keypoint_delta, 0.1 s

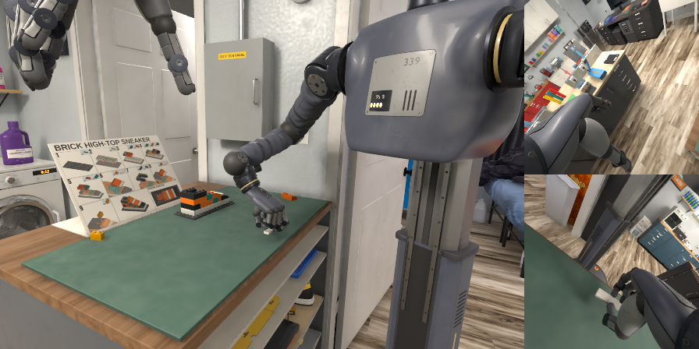R 30 341 802, 1 100 -1, 90 -1 -43, 4, tips 18 33 106, 18 60 108, 6 44 66, -10 41 59, -21 40 53. L -126 -26 274, 0 100 0, 84 0 55, 96, tips 15 12 123, 21 -106 124, 4 -106 125, -13 -107 122, -28 -104 102. Base. Camera 371, 0 21 98, 100 -2 0

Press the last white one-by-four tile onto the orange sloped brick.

R467483542507500497494499493t500502499i501496498m500501498r500500500l500501499 L500500501 B500500500
